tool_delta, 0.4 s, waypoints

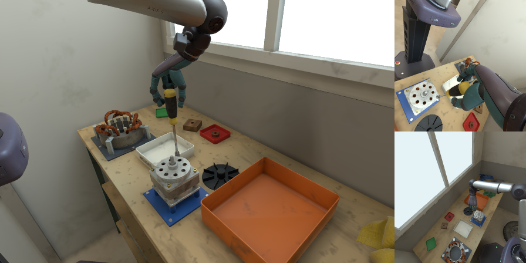R -86 239 562, 0 100 0, -94 0 35, 44, tips 15 18 125, 23 76 125, 6 77 125, -10 40 66, -21 39 59. Base. Camera 1360, -3 51 86, 100 5 0

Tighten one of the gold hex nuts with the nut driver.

R499500500500500500493t500506500i500495500m500495500r500500500l501500500
